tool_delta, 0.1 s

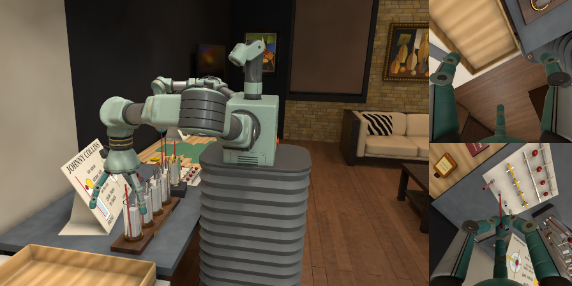R -283 416 1794, 0 100 0, 30 0 -95, 1, tips 0 -9 146, 9 5 147, -7 4 147. L -240 398 856, 0 100 0, 21 0 98, 142, tips 0 82 147, 71 -41 147, -71 -41 147. Base. Camera 670, 0 26 97, 100 -1 0

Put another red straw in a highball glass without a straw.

R490544461500500495499t500506497i492495495m507496496 L500500500 B500500500
